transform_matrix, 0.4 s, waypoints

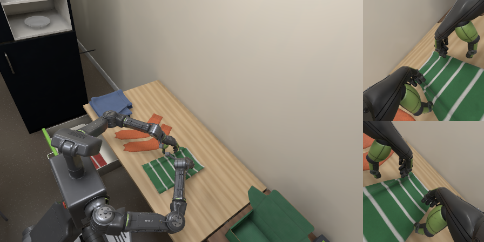R 587 -88 916, -3 6 -100, 94 34 -1, 56, tips 15 11 124, 21 82 125, 4 83 125, -12 83 121, -28 85 109. L 586 57 917, -2 -7 -100, -94 33 0, 56, tips 15 -11 124, 21 -82 125, 4 -82 125, -13 -82 121, -28 -85 109. Base. Camera -45 -673 2217, 47 51 -72, 81 -56 14
right matrix: -0.342 0.939 -0.034 0.587 0.937 0.343 0.058 -0.088 0.066 -0.011 -0.998 0.916; gripper: 0.056; thumb: 0.015 0.011 0.124; index: 0.021 0.082 0.125; middle: 0.004 0.083 0.125; ring: -0.012 0.083 0.121; little: -0.028 0.085 0.109
left matrix: -0.329 -0.944 -0.023 0.586 -0.942 0.330 -0.066 0.057 0.070 0.000 -0.998 0.917; gripper: 0.056; thumb: 0.015 -0.011 0.124; index: 0.021 -0.082 0.125; middle: 0.004 -0.082 0.125; ring: -0.013 -0.082 0.121; little: -0.028 -0.085 0.109
base: 0.000 0.000 0.000

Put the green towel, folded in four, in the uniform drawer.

right matrix: -0.351 0.936 -0.026 0.592 0.934 0.351 0.057 -0.087 0.063 -0.005 -0.998 0.844; ring: -0.012 0.082 0.122; little: -0.027 0.084 0.109
left matrix: -0.322 -0.947 -0.015 0.591 -0.944 0.322 -0.067 0.062 0.069 -0.008 -0.998 0.845; gripper: 0.055; ring: -0.013 -0.083 0.121
